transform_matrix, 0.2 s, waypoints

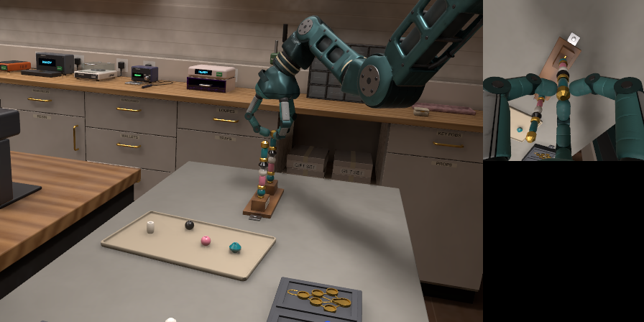R 374 -437 1020, -1 0 -100, -99 15 1, 18, tips 0 -18 136, 15 8 137, -15 9 136. Camera 377 664 1265, 6 -96 -27, -99 -8 6
matrix: -0.150 -0.989 -0.006 0.374 -0.989 0.150 -0.004 -0.437 0.005 0.005 -1.000 1.020; gripper: 0.018; thumb: 0.000 -0.018 0.136; index: 0.015 0.008 0.137; middle: -0.015 0.009 0.136

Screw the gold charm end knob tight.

matrix: 0.324 -0.946 -0.001 0.375 -0.946 -0.324 0.002 -0.438 -0.003 0.001 -1.000 1.020; gripper: 0.020; index: 0.015 0.009 0.137; middle: -0.016 0.009 0.136
